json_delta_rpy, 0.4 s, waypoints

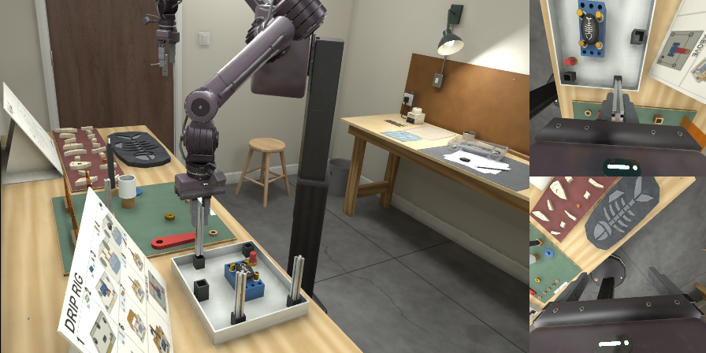R 504 -182 393, 0 0 -100, 0 -100 0, 110. L 167 583 145, 0 0 -100, 81 59 0, 16. Base. Camera -58 1468 655, 8 -92 -39, -99 -12 8

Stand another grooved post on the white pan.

{"right": {"position": {"x": 0.3, "y": 0.1, "z": 0.0}, "rotation": {"roll": 0.1, "pitch": 0.0, "yaw": 0.0}}, "left": {"position": {"x": 0.7, "y": 0.2, "z": -5.8}, "grip": 0.00}, "base": {"forward": 0.0, "left": -0.1, "turn_left": 0.0}}
